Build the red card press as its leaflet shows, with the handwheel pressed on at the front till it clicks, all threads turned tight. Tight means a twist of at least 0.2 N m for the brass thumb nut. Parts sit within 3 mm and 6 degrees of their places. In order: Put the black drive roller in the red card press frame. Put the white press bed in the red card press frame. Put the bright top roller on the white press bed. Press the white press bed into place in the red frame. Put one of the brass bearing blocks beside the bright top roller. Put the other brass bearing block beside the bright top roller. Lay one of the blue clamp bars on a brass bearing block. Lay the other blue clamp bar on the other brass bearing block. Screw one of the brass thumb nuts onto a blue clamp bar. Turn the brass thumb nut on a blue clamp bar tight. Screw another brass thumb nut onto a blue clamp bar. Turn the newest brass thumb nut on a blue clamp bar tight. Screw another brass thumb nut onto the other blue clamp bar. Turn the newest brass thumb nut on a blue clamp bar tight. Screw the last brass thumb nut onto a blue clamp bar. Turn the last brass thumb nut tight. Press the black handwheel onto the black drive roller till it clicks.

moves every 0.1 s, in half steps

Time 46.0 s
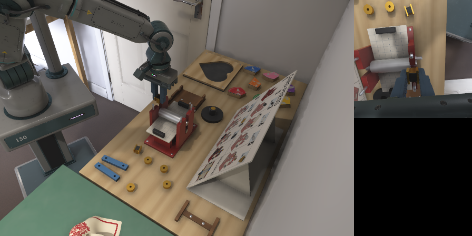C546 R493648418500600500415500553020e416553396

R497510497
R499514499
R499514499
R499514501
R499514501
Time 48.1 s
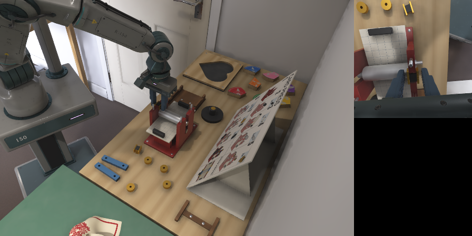C546 R493655418500600500415499552031e418555395

R482442472501494499500
R466448446503486497507
R455478425506484497500
R453514418506484497500
R456546421504482498500
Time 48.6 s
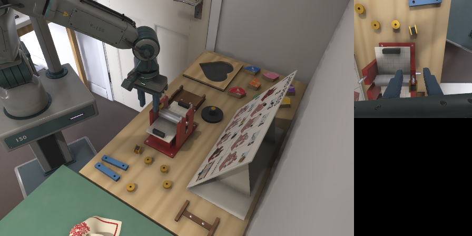C546 R485647404502600503410500543038e405550391

R458564428504482498500
R463576440504484498500
R467584450504484498500e498536443
R478578468503488500500
R484564482
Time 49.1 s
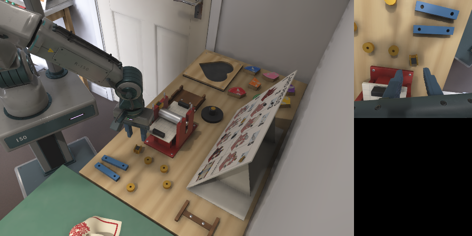C546 R476666389502600507405500530038e403557378

R493536493500498500500
hold
R500502500
hold
R500504503
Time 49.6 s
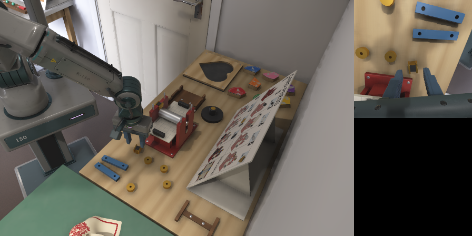C546 R475671388502600507404500529038e404559376

R500518506
R503538508
R505548510
R503544506
R500532503
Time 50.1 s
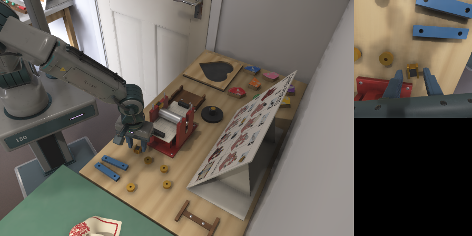C546 R476679390502600507404500529038e409563375

R500520500
hold
hold
hold
R499500501500498500462
hold
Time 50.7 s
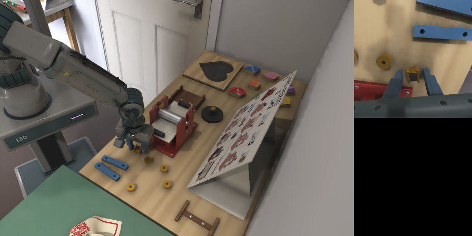C546 R476682390502600507404500529038e411564374

R500500500500500500500
hold
hold
hold
hold
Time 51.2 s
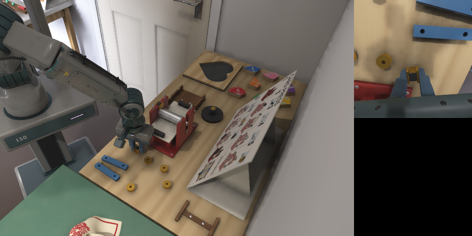C546 R476682390502600507404500529020e411564374

hold
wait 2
R500470500
R500438500
R500408503
R504400507
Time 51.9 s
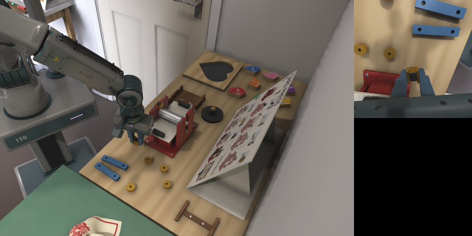C546 R476668391502600507404500529020e406559377

R528404520500506500500
R553416534500512500500
R578430540500516500500
R590442535500518500500
R596450529500520500500e563526512
